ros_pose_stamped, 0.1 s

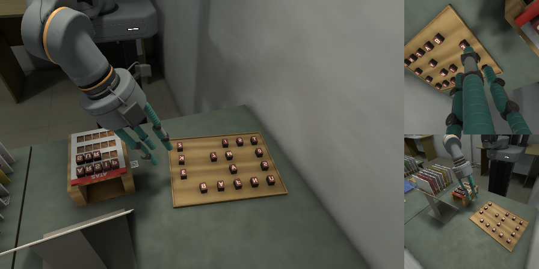R 623 77 129, 3 38 -92, -9 -92 -39, 38. Camera 1000 28 562, -65 27 -71, 34 94 5
pose: {position: {x: 0.6226, y: 0.0773, z: 0.1295}, orientation: {x: -0.979, y: 0.048, z: -0.006, w: 0.196}}
gripper: {position: 0.0385}

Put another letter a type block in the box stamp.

pose: {position: {x: 0.6452, y: 0.1250, z: 0.1205}, orientation: {x: -0.978, y: 0.064, z: -0.015, w: 0.198}}
